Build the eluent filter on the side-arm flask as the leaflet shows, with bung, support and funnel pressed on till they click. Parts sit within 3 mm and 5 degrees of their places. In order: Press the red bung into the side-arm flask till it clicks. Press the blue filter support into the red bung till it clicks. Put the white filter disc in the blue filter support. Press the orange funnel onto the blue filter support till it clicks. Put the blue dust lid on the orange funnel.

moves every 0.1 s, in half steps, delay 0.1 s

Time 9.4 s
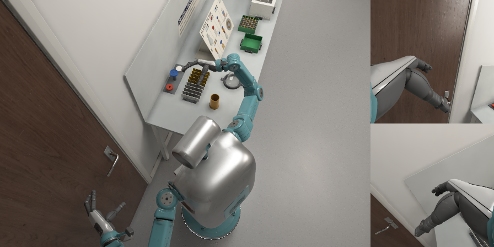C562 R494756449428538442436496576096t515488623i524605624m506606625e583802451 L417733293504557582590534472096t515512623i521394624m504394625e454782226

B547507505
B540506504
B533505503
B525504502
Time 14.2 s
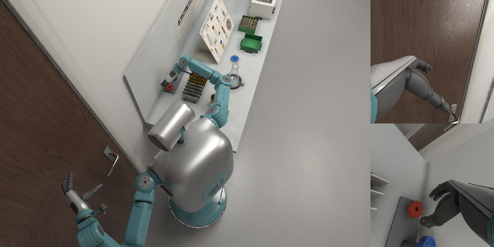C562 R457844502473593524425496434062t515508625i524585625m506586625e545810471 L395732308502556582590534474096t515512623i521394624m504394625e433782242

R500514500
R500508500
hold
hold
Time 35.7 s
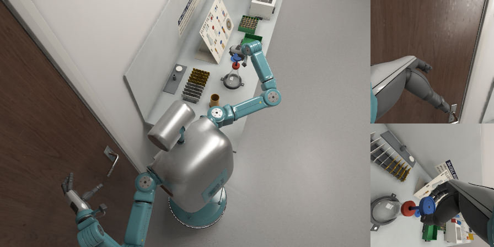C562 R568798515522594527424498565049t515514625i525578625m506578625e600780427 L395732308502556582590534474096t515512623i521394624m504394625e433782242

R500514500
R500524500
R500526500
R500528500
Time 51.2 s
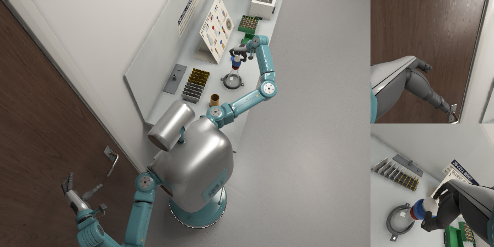C562 R569804516500600501420500560025t516519607i517574608m507544565e596776436 L395732308502556582590534474096t515512623i521394624m504394625e433782242

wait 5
R500504500
R500508500
R500514500
R500516500
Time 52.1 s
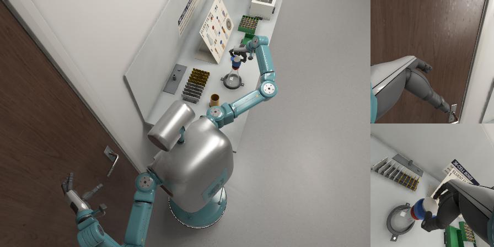C562 R568805516500600500420500560025t516519607i517574608m507544565e596777436 L395732308502556582590534474096t515512623i521394624m504394625e433782242

R500518500
R500516500
R500516500
R500516500
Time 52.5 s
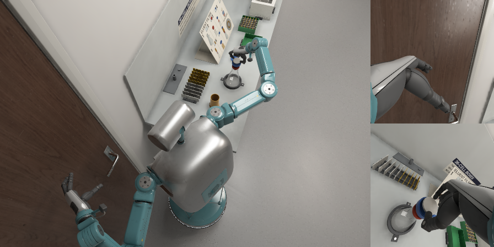C562 R568809516500600500420500560025t516519607i517574608m507544565e596777435 L395732308502556582590534474096t515512623i521394624m504394625e433782242

R500512500
R500508500
R500504500
R500502500t501503500i500497499
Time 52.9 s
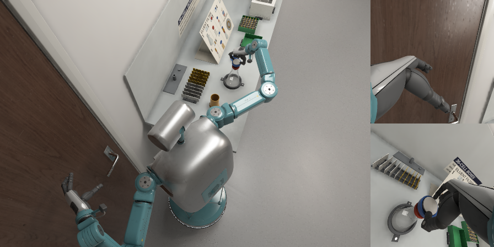C562 R568811516500600500420500560025t516519607i517574608m507544565e596777435 L395732308502556582590534474096t515512623i521394624m504394625e433782242

R500502500t500501500i500499500
Rt500499500i500501500
Ri500502500
Rt499498500i500503500
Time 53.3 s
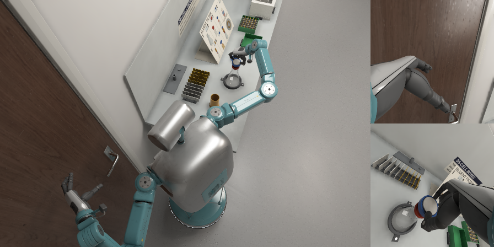C562 R568811516500600501420500560026t516519607i517574608m507544565e596778435 L395732308502556582590534474096t515512623i521394624m504394625e433782242

Rt500497501i500503500
Ri500503500
Rt500499500
Rt499500500
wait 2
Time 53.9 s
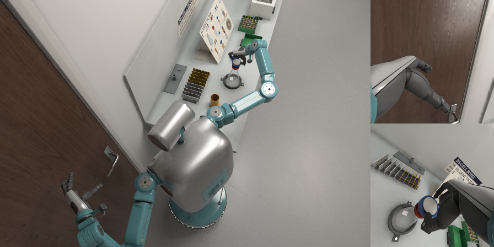C562 R568811516500600500420500560030t515516607i517579608m507544565e596778435 L395732308502556582590534474096t515512623i521394624m504394625e433782242

hold
R500498500
hold
Rt501500500m500500502
Rm500499505
R500498500i499500500m500500506
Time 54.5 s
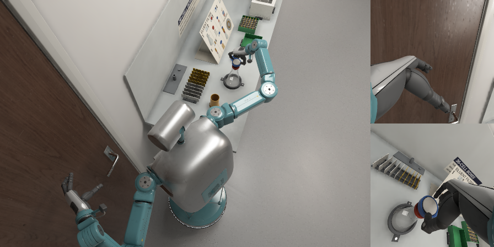C562 R568811516500600500420500560030t516516607i517579608m507544566e596777435 L395732308502556582590534474096t515512623i521394624m504394625e433782242

R500490500t500499500m500500506
R500478500m500500505
R500468500
R502464501
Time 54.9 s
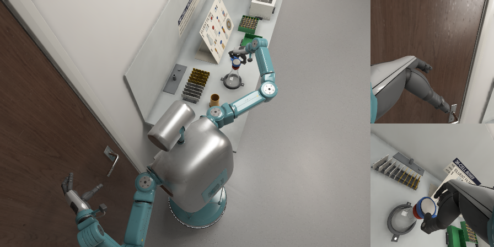C562 R568808516500600501420500560031t516515607i516579608m507544573e596777435 L395732308502556582590534474096t515512623i521394624m504394625e433782242

R502472501
R500480500
hold
hold
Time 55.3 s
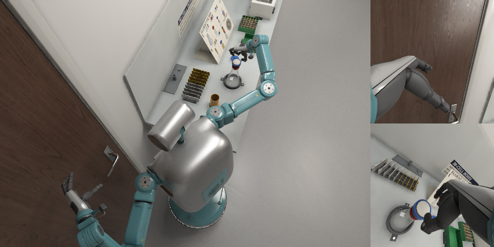C562 R569802516500600501420500561031t516515607i516579608m507544574e595776436 L395732308502556582590534474096t515512623i521394624m504394625e433782242

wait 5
Rt500500501i500501502m500500501
Rt501496508i501507510m499501512
Rt502487515i502517516m498512533
Rt499478514i505522513m499541547
